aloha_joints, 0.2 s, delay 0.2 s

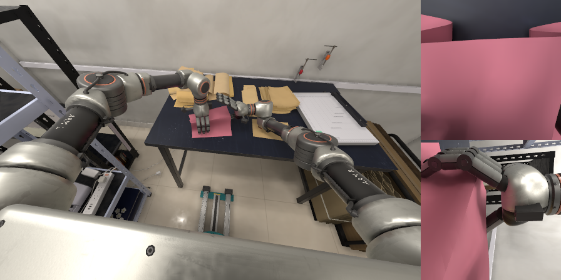R joints 65 7 -100 27 1 78 63, 677 40 841, -18 98 -7, -1 7 100, 94, tips 0 -21 147, 23 91 138, 0 91 138, -23 91 138. L joints 86 19 -104 58 -84 75 56, 656 124 767, -1 -1 -100, 96 29 -1, 90, tips 0 54 145, 23 -54 146, 0 -54 146, -23 -51 146. Torso joints 596. Camera 123 9 1319, 61 8 -79, 13 -99 0
[1.505, 0.331, -1.824, 1.012, -1.461, 1.306, 0.972, 0.71, 0.000, 0.054, 0.145, 0.023, -0.054, 0.146, 0.000, -0.054, 0.146, -0.023, -0.051, 0.146, 1.141, 0.130, -1.741, 0.476, 0.026, 1.354, 1.101, 0.75, 0.000, -0.021, 0.147, 0.023, 0.091, 0.138, 0.000, 0.091, 0.138, -0.023, 0.091, 0.138, 0.596]

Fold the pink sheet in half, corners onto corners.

[1.491, 0.323, -1.831, 0.995, -1.470, 1.297, 0.967, 0.70, 0.000, 0.054, 0.145, 0.023, -0.053, 0.147, 0.000, -0.053, 0.147, -0.023, -0.050, 0.147, 1.145, 0.123, -1.743, 0.464, 0.030, 1.361, 1.107, 0.64, 0.000, -0.016, 0.145, 0.023, 0.091, 0.138, 0.000, 0.090, 0.139, -0.023, 0.091, 0.138, 0.595]
